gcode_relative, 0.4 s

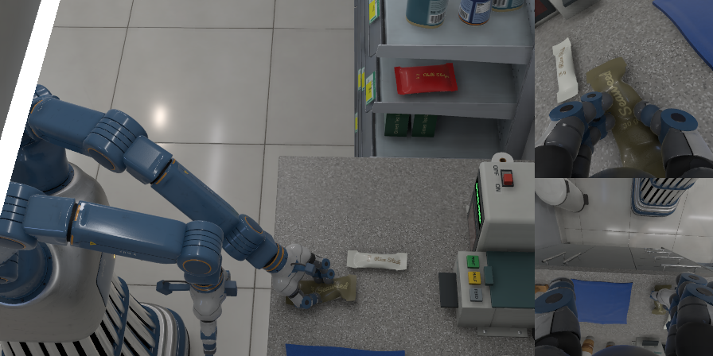R 486 -298 1131, 0 0 -100, 0 100 0, 115, tips 0 -72 116, 15 70 117, -15 70 117. L 671 -135 938, 68 -8 -73, -33 -92 -20, 22, tips 0 23 116, 15 -22 117, -15 -22 117. Camera 693 -1047 2584, -7 58 -81, 100 6 -5

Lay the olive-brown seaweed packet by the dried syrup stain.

T2 G91 G1 X10.1 Y12.5 Z31.8 A1.3 B-1.9 C-2.9 S29.0
T2 M100 (thumb) 0.0 2.4 -0.3
T2 M100 (index) 0.0 -3.5 0.8
T2 M100 (middle) 0.4 -2.7 -0.1
